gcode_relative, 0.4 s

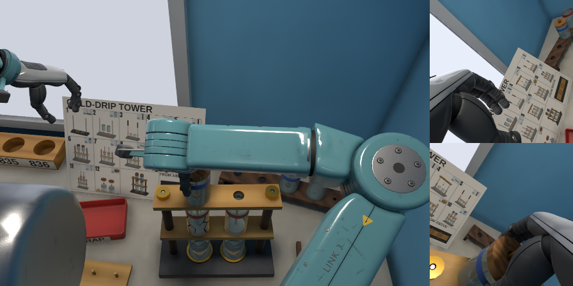R 423 -138 354, 0 1 -100, 95 -31 0, 57, tips 15 4 125, 24 76 126, 6 76 126. L 520 171 402, 0 0 -100, -83 55 0, 37, tips 15 -21 124, 23 -72 125, 6 -73 125. Base. Camera 15 -220 894, 68 8 -73, 12 -99 1

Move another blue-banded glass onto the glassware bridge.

T1 G91 G1 X0.1 Y-0.1 Z10.1 A0.0 B0.0 C0.0 S36.2
T1 M100 (thumb) 1.0 24.0 -1.4
T1 M100 (index) -1.0 -9.4 -2.4
T1 M100 (middle) 0.0 -12.4 -3.2
T2 G91 G1 X0.0 Y0.0 Z0.0 A0.0 B0.0 C0.0 S37.4
